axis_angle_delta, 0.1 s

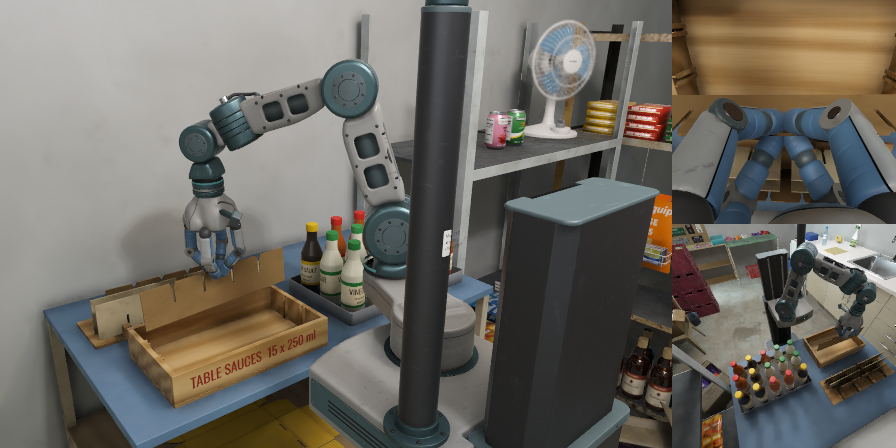R 471 181 170, 1 -5 -100, 69 72 -3, 2, tips 0 -10 155, 10 0 156, 0 11 156, -11 0 156. Base. Camera -469 641 613, 73 -60 -32, -63 -78 1

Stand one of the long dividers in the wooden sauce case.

position: -0.6 0.1 -0.5; rotation: -0.32 0.93 0.17 0.6; gripper: 0.0; thumb: 0.0 2.6 -1.9; index: -3.9 0.0 -3.4; middle: 0.0 -4.0 -3.5; ring: 4.0 0.0 -3.4
base: 0.0 0.0 0.0
